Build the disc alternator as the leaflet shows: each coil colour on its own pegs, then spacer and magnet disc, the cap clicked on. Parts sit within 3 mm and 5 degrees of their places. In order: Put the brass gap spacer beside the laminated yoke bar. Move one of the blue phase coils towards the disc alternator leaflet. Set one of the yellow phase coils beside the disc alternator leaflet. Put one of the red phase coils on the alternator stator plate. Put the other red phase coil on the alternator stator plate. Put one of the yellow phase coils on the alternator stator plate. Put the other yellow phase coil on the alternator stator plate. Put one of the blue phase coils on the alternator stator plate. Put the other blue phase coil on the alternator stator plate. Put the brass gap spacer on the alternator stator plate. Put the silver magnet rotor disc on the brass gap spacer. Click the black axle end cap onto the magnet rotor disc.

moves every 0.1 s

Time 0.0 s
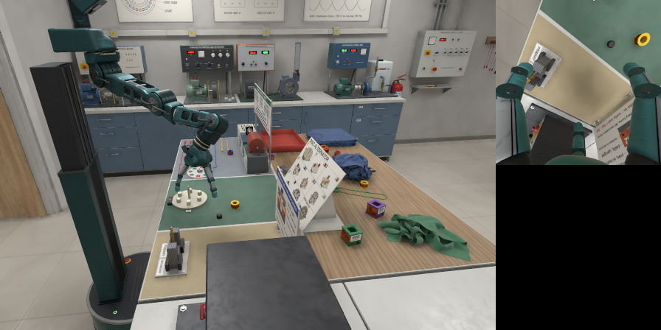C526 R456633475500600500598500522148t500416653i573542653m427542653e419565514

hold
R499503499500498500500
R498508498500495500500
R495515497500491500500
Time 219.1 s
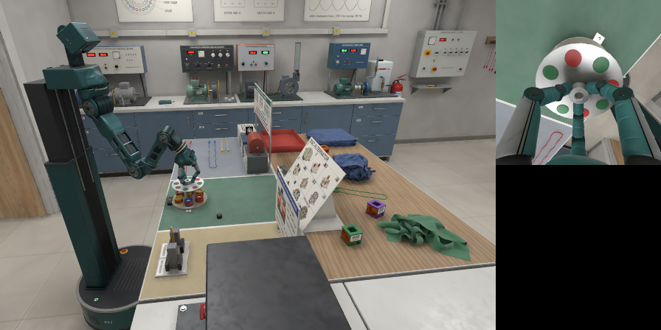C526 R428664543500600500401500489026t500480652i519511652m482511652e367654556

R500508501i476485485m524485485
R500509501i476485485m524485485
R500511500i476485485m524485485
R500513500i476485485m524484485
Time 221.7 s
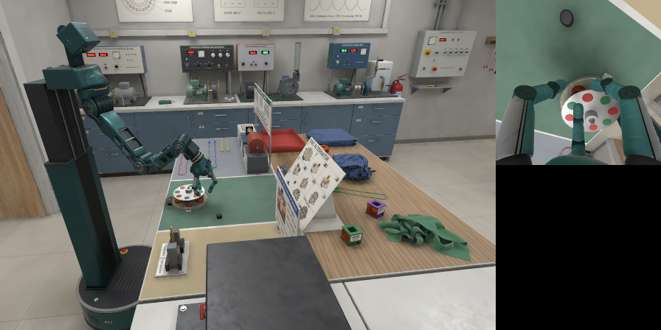C526 R449670526498600501400498494045t500469653i526515652m473516652e380643548

R536513464500502499500
R534512465499503498500
R530512469499503498500
R522511476499502498500
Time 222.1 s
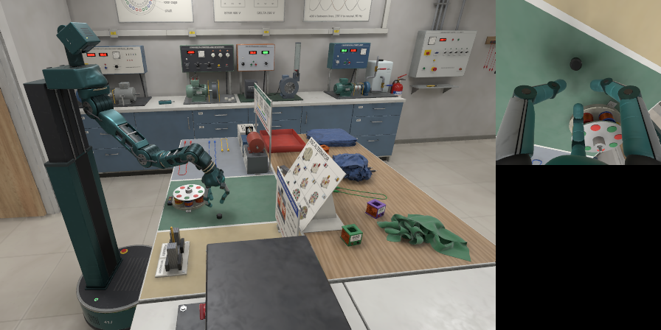C526 R464675512499600501400499498045t500469653i526515652m473516652e389630540

R515509483499502498500
R507506491
R503502498499500499500
R500501500
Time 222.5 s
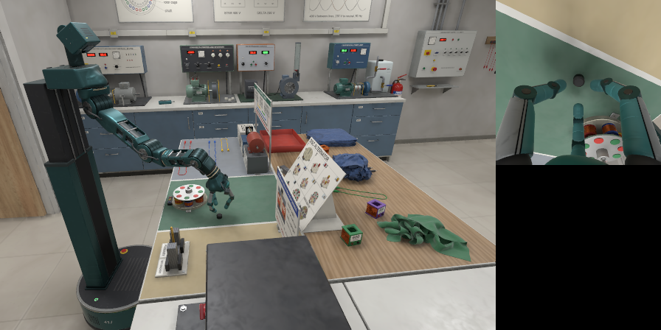C526 R468677507500600501400500499045t500469653i526515652m473516652e392624538

hold
R500503500t500504500i498499500m503498500
R500512500t500505500i496498500m504498500
R499521500t500505500m504498500
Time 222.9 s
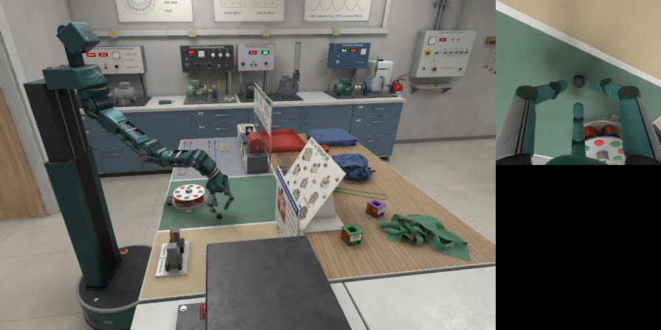C526 R468679507500600500400500499041t500472653i525514652m475514652e391624538

R499524500t500505500i496498500m504498500
R500521500t500505500i496498500m504498500
R500514500t500505500m504498500
R500508500t500505500i496498500m504498500
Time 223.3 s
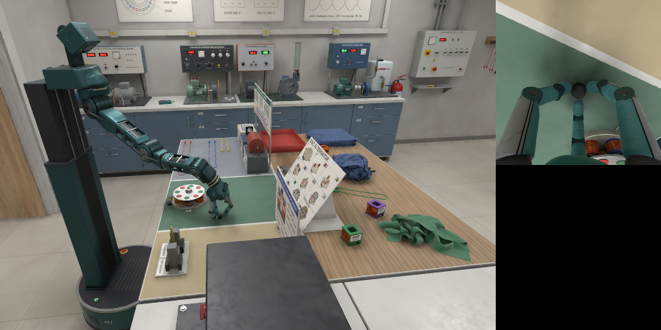C526 R467688508500600500400500499030t500478652i521512652m479512652e391624538

Rt500505500i496498500m504498500
R500501500t500505500i496498500m504498500
Rt500505500i496498500m504498500
Rt500502499i498499499m502499499
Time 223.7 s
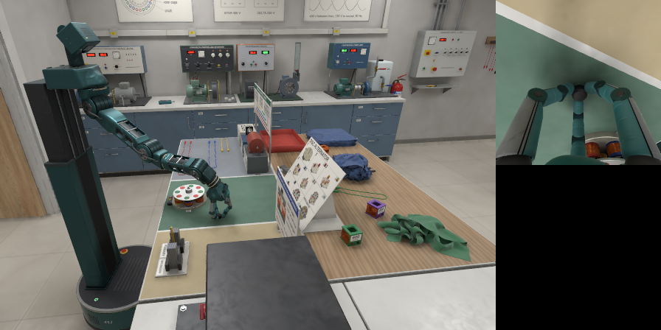C526 R467689507500600500400500499022t500483653i518510653m483510653e392624538

R500501500t500509495i488493494m512493494
Rt500517490i479488486m521488486
Rt500521488i474485483m526485483
hold
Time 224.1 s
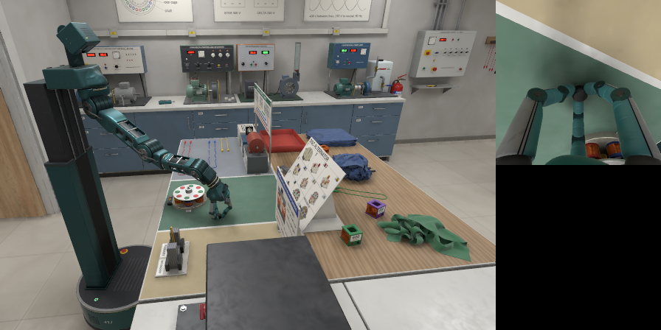C526 R467689507500600500400500499019t500485651i517510652m484509651e392624538

R500498500
R500496500t500519490
R499489501
R496483504
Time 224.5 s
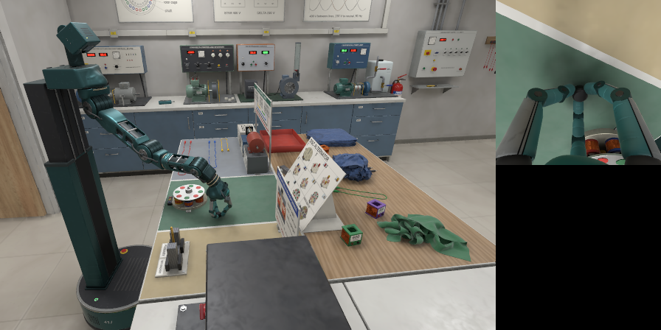C526 R467686508500600500400500499019t500485651i517510652m484509651e391624538

R488480512500499500500
R478480521500498500500
R470480528500498501500
R466479532500497501500
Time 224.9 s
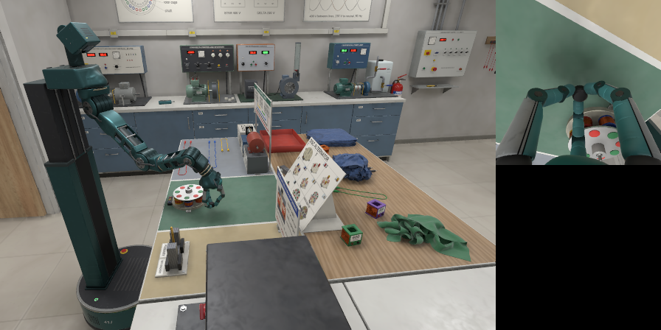C526 R458677516501600500400501497019t500485651i517510652m484509651e384637543

R464478534500497501500
R464478534500496501500
R464479533501496502500
R464481533501496502500
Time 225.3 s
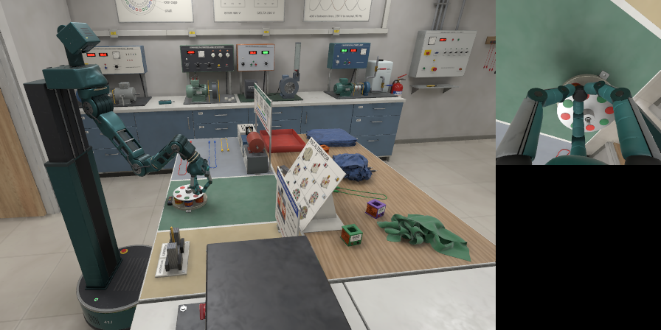C526 R442668530500600499400500491019t500485651i517510652m484509651e375647550

R464485533501496501500
R466491530501496501500
R473498524501497501500
R480502517501497501500
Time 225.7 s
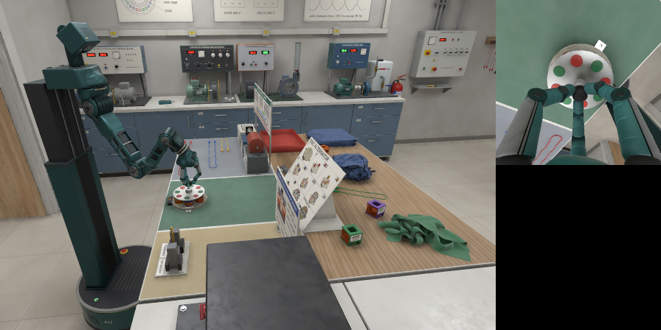C526 R429665541501600500401501486019t500485651i517510652m484509651e368653556

R489503508i474486483m525487484
hold
Rm525487484
R501500500m525487484
